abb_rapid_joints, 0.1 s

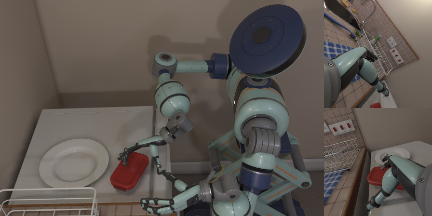R joints 102 -5 -94 104 -139 83 -27, 477 238 106, 28 67 -69, 93 -36 3, 96, tips 16 -25 115, 21 130 107, 4 108 124, -13 124 112. L joints 16 30 53 145 53 -91 95, 412 437 235, 86 -51 -5, -51 -86 11, 96, tips 15 12 123, 21 -106 124, 4 -106 125, -13 -107 122. Torso joints 259. Camera 329 1273 1227, 4 -77 -63, -100 -1 -5
T_ROB_R: MoveAbsJ [101.7,-4.6,-93.8,104.4,-139.0,83.1,-27.4], vmax, fine, tool0;
T_ROB_R: g_MoveTo 96.0;
T_ROB_R: Set_thumb [16.3,-25.0,115.3];
T_ROB_R: Set_index [21.1,129.5,106.8];
T_ROB_R: Set_middle [3.9,108.0,123.7];
T_ROB_R: Set_ring [-12.8,124.3,111.6];
T_ROB_L: MoveAbsJ [15.9,30.5,53.1,144.6,52.7,-90.9,94.7], vmax, fine, tool0;
T_ROB_L: g_MoveTo 96.0;
T_ROB_L: Set_thumb [15.0,12.0,123.1];
T_ROB_L: Set_index [21.1,-105.6,124.2];
T_ROB_L: Set_middle [3.9,-106.2,125.3];
T_ROB_L: Set_ring [-12.6,-106.9,121.5];
Set_torso [258.9];

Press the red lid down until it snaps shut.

T_ROB_R: MoveAbsJ [100.8,-6.2,-93.1,104.4,-139.1,84.1,-25.4], vmax, fine, tool0;
T_ROB_R: g_MoveTo 95.5;
T_ROB_R: Set_thumb [15.8,-25.5,114.8];
T_ROB_R: Set_index [21.1,127.5,108.8];
T_ROB_R: Set_middle [3.9,119.0,117.7];
T_ROB_R: Set_ring [-12.5,120.5,113.7];
T_ROB_L: MoveAbsJ [16.1,30.7,53.0,144.7,52.8,-91.1,94.9], vmax, fine, tool0;
Set_torso [258.1];
